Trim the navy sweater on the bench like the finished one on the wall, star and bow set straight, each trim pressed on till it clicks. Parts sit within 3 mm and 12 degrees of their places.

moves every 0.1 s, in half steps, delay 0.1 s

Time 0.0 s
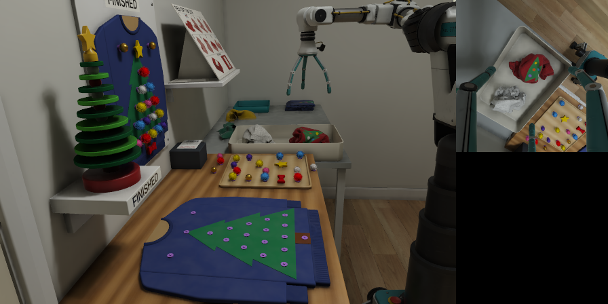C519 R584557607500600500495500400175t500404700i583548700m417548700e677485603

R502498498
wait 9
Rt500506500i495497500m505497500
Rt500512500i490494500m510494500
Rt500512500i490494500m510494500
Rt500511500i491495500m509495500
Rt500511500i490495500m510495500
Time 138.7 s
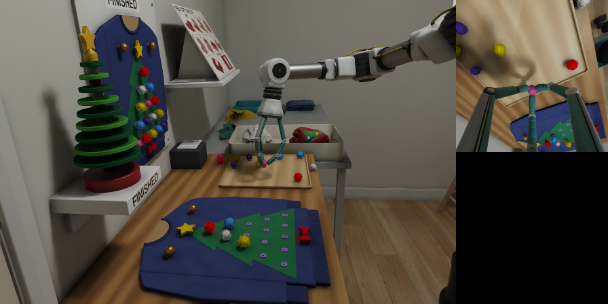C519 R526596503484597480536487408016t500486699i512507699m487508699e623528547

R470494362e424526463
R470496360498502500500
R468496362t500507498i490495497m509494497
R468496360
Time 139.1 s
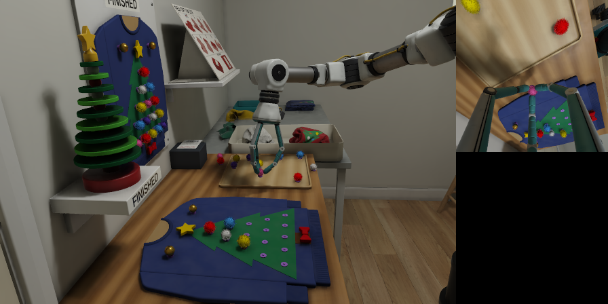C519 R521596484484597480536487408016t500486699i512507699m487508699e610533541

R468496362m509493496
R470496362
R470498362
R470498360
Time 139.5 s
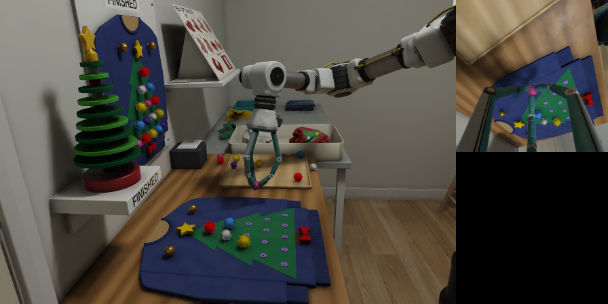C519 R515595459484597480535487407015t500486699i512507699m487507699e596537531

R468498362
R470498362
R472502372
R477504388
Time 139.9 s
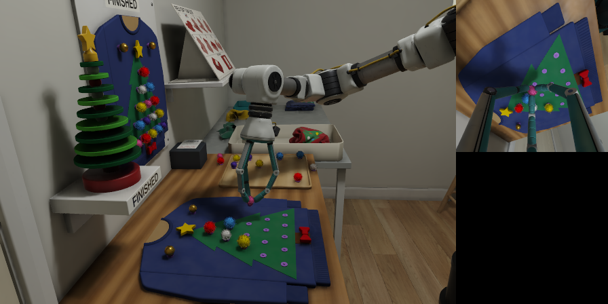C519 R510596436484597480535486407015t500486699i511507699m487507699e582541517

R483510413t500508498i491494497m510495497
R487516441
R494516464
R497512482
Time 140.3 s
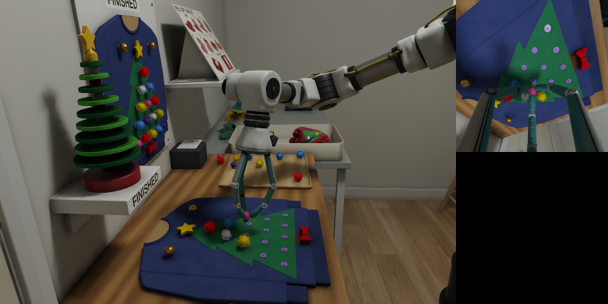C519 R507598423484597480535487407015t500487699i512507699m487508699e574542506

R500506492
hold
hold
hold
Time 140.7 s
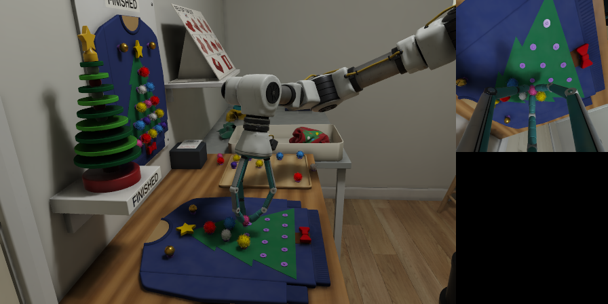C519 R507599421484597480535486407015t500487699i512507699m487508699e574543504

hold
hold
hold
R502498500
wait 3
R502516498
R502532498
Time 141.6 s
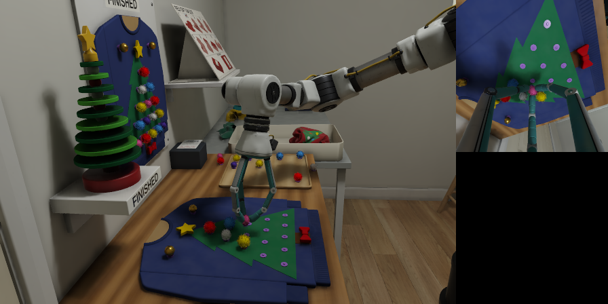C519 R507599422484597480535486407015t500487699i512507699m487508699e574543504

R502538498i490493496m509493497
R502532496
R502520496
R502514498
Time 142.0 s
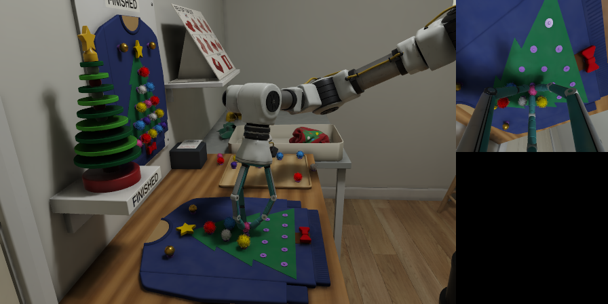C519 R507604422484597480535486407015t500487699i512507699m487508699e575545504

R500510498
R500508498502502500500i490494496m509496496
R500508498
hold
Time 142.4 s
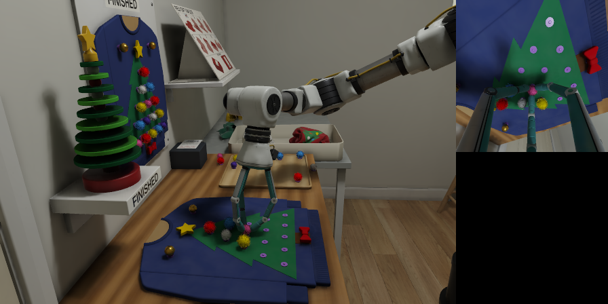C519 R507606422483596480535486407016t500487699i513507699m486507699e575546504

hold
R500512498t500509497i486492495m512495497
R500520498t500515494i479488491m520491493
R500528498t500516494i477487490m521490492
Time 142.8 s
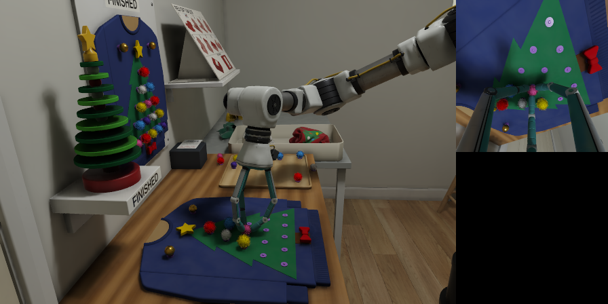C519 R507606422483597480535487407016t500487699i513507699m486507698e575546504

R502534498m522490492
R500532496i478488491m521489492
hold
hold
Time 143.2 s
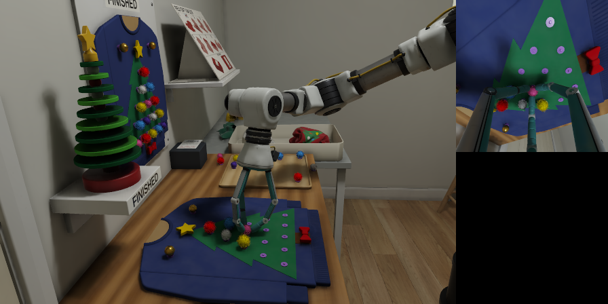C519 R507606422483596480535487407015t500488698i513508698m486507698e576546504

R500530496
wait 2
R500516496
R500504496
R500496496
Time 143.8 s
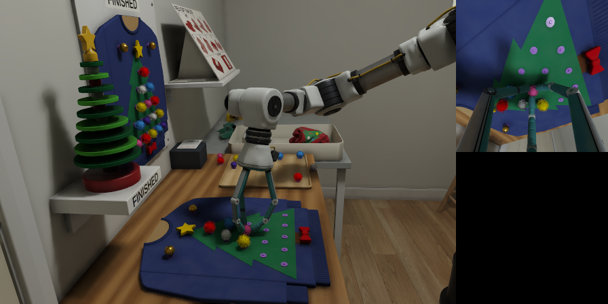C519 R507606422483596480535487407015t500488698i513508698m486507697e576546504

R500492496
R502492496
hold
R502494496
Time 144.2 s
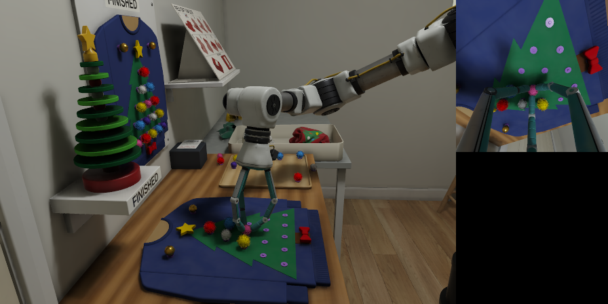C519 R507606422484597480535487407015t500488698i513507698m487507698e575546504

hold
hold
R500496496t500508497i488494496m510495497
R500494498t500501500i499500500m500500501
R502474500t500499500i501500500m499500500
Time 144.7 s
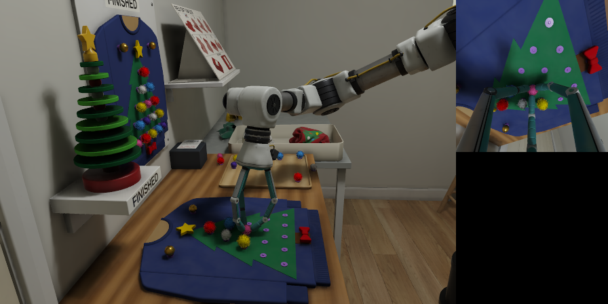C519 R507606422484597480535487407016t500488698i514507699m487507698e575546504

R508454508i499500500
R526442538i500500499m500500499
R546448571t500492500i505503500m495504500
R564462600500498500500t500488501i508505500m491506501
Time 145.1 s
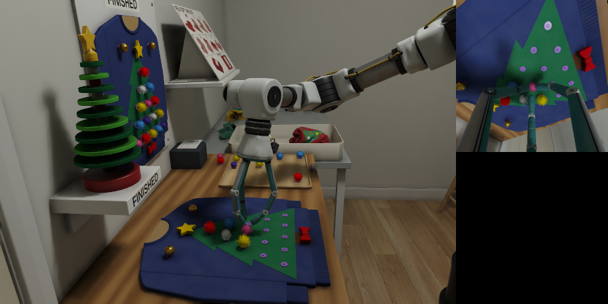C519 R508600423483597480535487407017t500487698i514507699m486507698e575544506

R571478614t500490501i507505501m493505501
R577490621t500495501
R577496623m499501501
R577498623t500499500
